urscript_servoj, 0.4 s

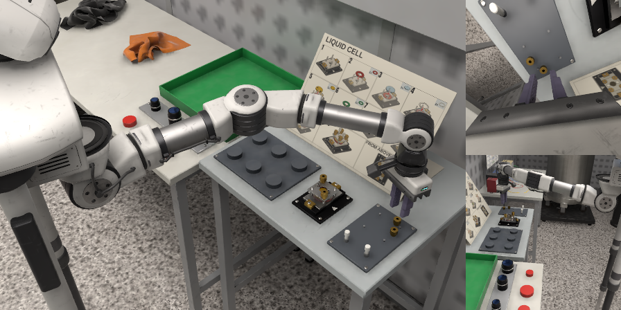R joints -6 97 102 49 76 86 -42, 889 -210 69, -1 0 -100, 0 100 0, 27. Torso joints 592. Base. Camera 188 -878 1006, 30 70 -64, 91 -42 -4
servoj([-0.1083, 1.6997, 1.7818, 0.8608, 1.3318, 1.5017, -0.7299])
rq_move(193)
set_torso([0.592])
set_base([0.000, 0.000, 0.0000])

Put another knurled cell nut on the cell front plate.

servoj([-0.1021, 1.6930, 1.7842, 0.8495, 1.3362, 1.4955, -0.7210])
set_base([0.000, 0.000, 0.0002])
